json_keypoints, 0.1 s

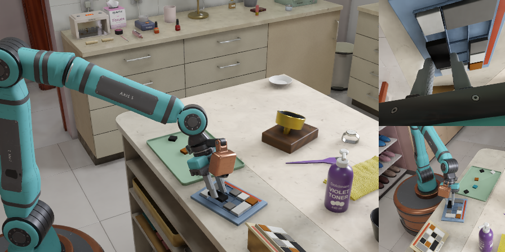R 427 -554 48, 1 -44 -90, 100 1 0, 26. Camera -371 -1311 849, 60 65 -47, 73 -69 -3
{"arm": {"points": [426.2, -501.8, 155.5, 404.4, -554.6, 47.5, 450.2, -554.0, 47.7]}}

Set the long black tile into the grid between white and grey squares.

{"arm": {"points": [426.3, -501.4, 148.0, 408.4, -554.2, 40.1, 446.4, -553.6, 40.2]}}
